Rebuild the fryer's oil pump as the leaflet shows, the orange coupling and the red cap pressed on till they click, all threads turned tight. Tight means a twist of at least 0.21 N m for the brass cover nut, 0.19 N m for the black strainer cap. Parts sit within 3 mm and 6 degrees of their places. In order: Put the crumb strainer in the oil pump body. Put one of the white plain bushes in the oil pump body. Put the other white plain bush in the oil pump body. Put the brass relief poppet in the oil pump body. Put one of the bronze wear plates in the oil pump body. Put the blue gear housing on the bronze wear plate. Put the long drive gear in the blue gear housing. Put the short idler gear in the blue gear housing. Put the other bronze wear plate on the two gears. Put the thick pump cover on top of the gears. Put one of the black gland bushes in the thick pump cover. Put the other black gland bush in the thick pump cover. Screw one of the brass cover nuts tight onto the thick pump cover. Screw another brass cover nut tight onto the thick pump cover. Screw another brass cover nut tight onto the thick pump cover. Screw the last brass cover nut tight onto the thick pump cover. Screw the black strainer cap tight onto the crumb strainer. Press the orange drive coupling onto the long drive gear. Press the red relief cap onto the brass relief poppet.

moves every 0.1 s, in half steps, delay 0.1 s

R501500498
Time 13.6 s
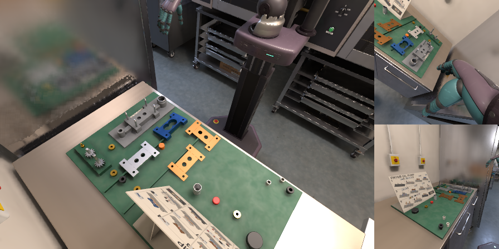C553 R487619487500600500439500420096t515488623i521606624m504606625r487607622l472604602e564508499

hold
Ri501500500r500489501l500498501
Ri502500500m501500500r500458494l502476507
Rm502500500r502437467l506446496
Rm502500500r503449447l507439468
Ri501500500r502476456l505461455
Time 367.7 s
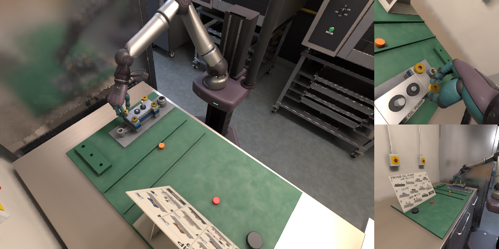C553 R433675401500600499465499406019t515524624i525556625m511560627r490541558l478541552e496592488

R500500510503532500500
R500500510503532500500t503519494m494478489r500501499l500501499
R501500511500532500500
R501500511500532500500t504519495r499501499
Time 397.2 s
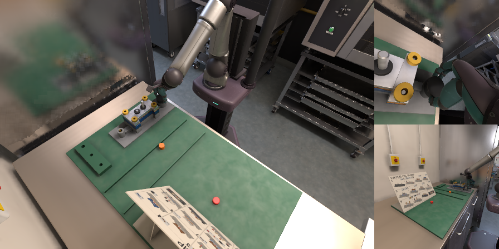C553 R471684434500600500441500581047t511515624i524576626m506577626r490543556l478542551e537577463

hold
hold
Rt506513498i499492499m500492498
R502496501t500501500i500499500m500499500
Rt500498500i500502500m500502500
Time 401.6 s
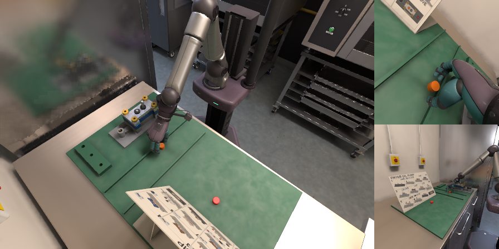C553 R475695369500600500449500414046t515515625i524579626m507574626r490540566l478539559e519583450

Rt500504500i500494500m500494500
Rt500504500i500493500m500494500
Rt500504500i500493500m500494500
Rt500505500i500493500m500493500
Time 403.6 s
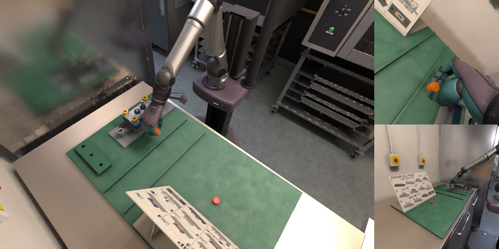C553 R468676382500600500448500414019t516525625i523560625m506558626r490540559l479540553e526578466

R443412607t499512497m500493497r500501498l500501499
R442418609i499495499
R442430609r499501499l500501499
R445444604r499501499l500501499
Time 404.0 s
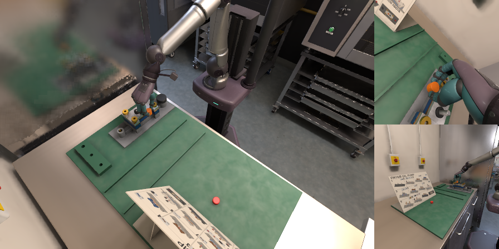C553 R459663399500600500448500414019t515526624i524560625m506558626r490541557l479541552e535576472

R453468588
R466492567
R478502541
R489504521
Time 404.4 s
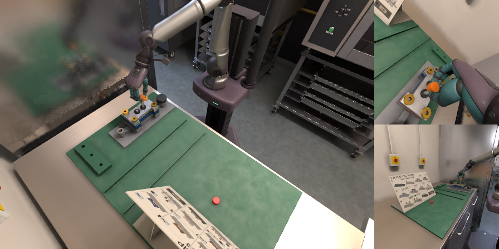C553 R452659410500600499449500414019t515526624i523560625m506558626r490542556l478541551e537576473

R496502509502500501500
hold
hold
hold
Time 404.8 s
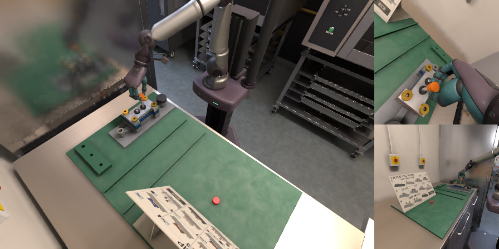C553 R451660411500600500449500414019t515526624i523560625m506558626r490542556l478541551e537576473

R500502500t500518495i499492497m500491496r500501500
R498506499t501523493i499490496m500488494
R498512499
R500516500t502524492i498489496m499487494
R502518501r500501499
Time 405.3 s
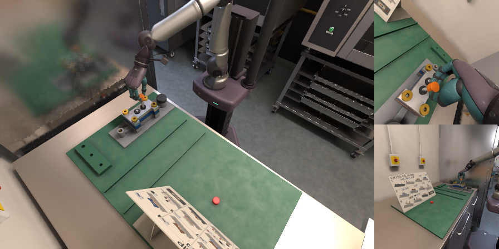C553 R451661411500600500449500414017t514526624i524559625m507558626r490543556l478541551e536576473

R502518501
R502518501
R502518501
R502518501
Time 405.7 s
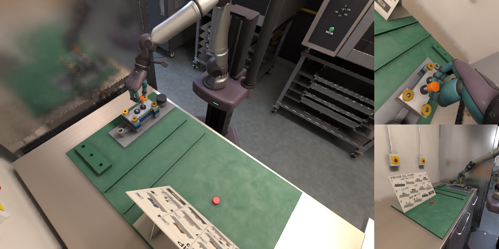C553 R451664411499600500449500414017t515527624i524559625m507559626r490543556l478541551e534576473

R502520501
R503522502
R500524503
R502524504
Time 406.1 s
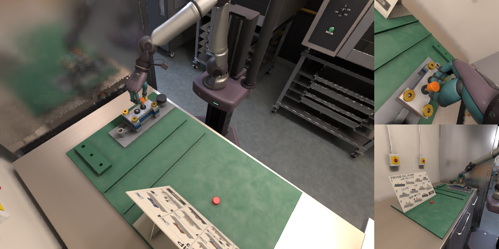C553 R451666411499600500449499414017t515527624i524559625m507558626r490543556l478541551e533577473

R502528504
R503528502
R503528502
hold
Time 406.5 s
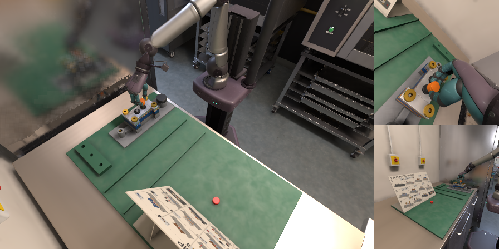C553 R451668411499600500448499414017t515526624i524558625m507558625r490543556l478541551e532577473

hold
hold
R502520504
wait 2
R502512504
R502504504
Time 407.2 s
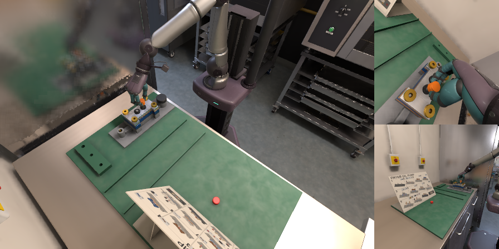C553 R451668411499600500448499414017t514526624i524558625m507558625r490543556l478541551e532577473

R502498504
R503492502
R503492502
hold
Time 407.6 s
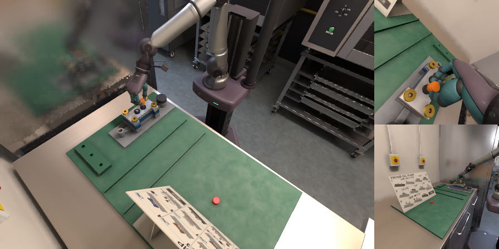C553 R451667411499600500449500414017t514526624i524559625m507558625r490543556l478541551e533577473

hold
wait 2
R500500503t501513497i499495498m499493497
R500502503t501500500i500499500m500499500
Rt500498500i500502500m500502500
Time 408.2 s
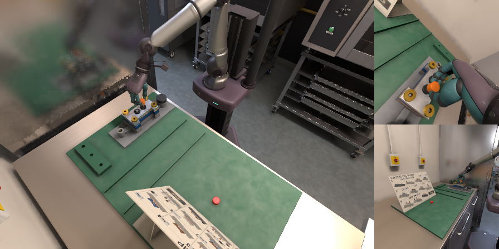C553 R451667411499600500449500414018t515526624i524559625m506558626r490543556l478541551e533577473

Rt500496500i500504500m500504500
R503500502t500491500i501512500m500515500r500499502l500499501
R503494502t500488500i501519500m500521499r500496504l501497503
R504476498t500494500i499515500m500516499r500499505l500498505
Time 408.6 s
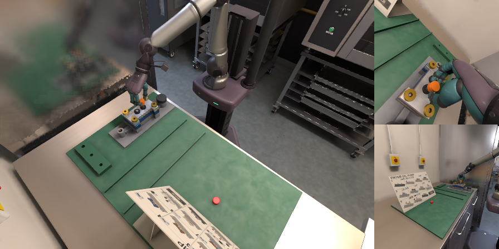C553 R451668411500600500449500414034t515519624i525567625m507568626r490543557l478541551e533577473

R510458490t500499500i498506500m500506499r500499503
R532458462t500502500m500499500r500501505l500500502
R558470428l501500502
R579488400t500501500
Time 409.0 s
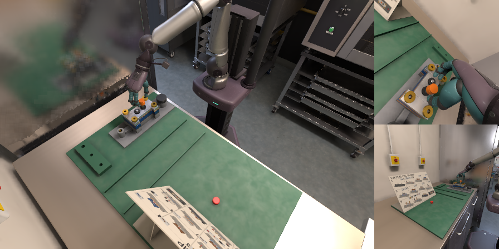C553 R454662408500600500449500414047t515516624i523577625m507578625r490541563l478539556e537576472

R593504385r500500502
R598514379l500500502
R599522377r500499501
R600526375498500499500r500499501l500500502
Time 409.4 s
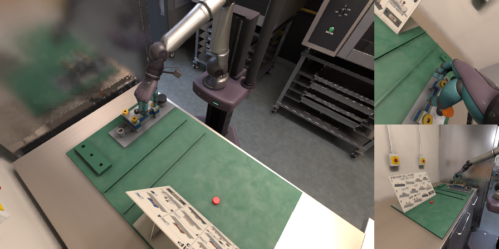C553 R468663389500600501449500414046t515516624i523577625m507577625r490541565l479539558e537576471

R600528375
R600530375
R599532377
R599532377
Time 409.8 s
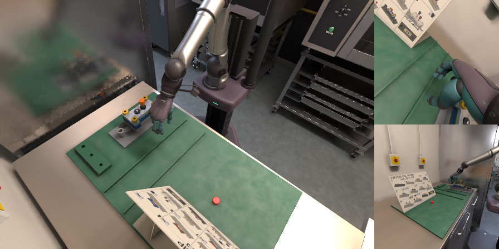C553 R484668369500600501449501414046t515516624i523577625m507577625r490540566l479539559e530577464

R599534377
R599536377
R598538379
R598538379e490536391
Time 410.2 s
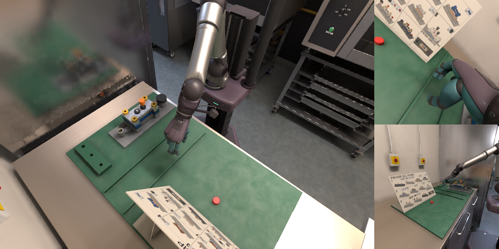C553 R500673349500600501449501414046t515516624i523577625m507577625r490540566l479539559e526581449

R598540381
R598540381
R597542383
R593542385
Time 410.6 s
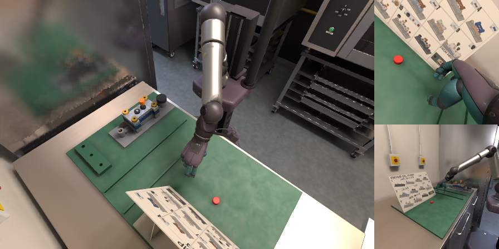C553 R516680329500600501449501414046t515516624i523577625m507577625r490540566l479539559e526588431

R587544393
R572540412
R557534433
R535522461
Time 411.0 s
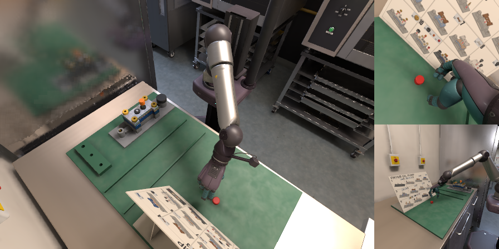C553 R530687312500600501449501414046t515516624i523577625m507577625r490540566l479539559e531598416

hold
R506502495
hold
hold
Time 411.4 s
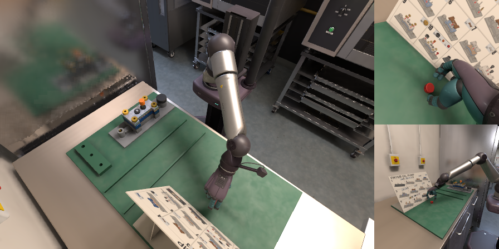C553 R533689309500600500449500414046t515516624i523577625m507577625r490540566l479539559e532600413

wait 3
R499496504
hold
hold
R499496502
hold
hold
R500498503
R499510504t500505500i500495500m500495500
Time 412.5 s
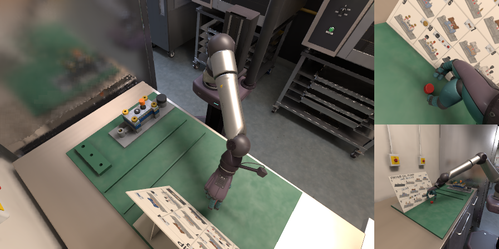C553 R533689308500600500449500414046t515516624i523577625m507577625r490540566l479539559e532600414

R496528505
R495540504i500495500m500495500
R496540502t500504500i500495500m500495500
R498530503t500504500i500495500m500495500e495514486
